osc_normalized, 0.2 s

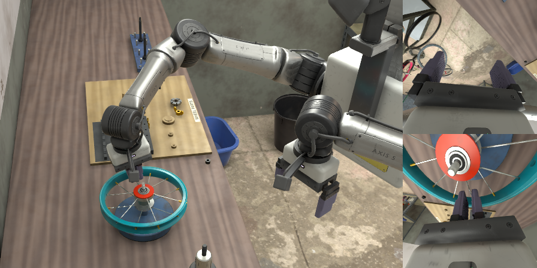R 614 -289 957, -17 -1 -99, 95 -27 -16, 11. L 500 137 1140, 0 0 -100, 0 -100 0, 94. Base. Camera 1157 561 1830, -54 -60 -60, -77 64 5

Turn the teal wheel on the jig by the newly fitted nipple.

[-0.009, -0.009, -0.073, -0.042, -0.005, 0.016, 0.76, 0.000, 0.000, 0.000, 0.000, 0.000, 0.000, -1.00, 0.000, 0.000, 0.000]
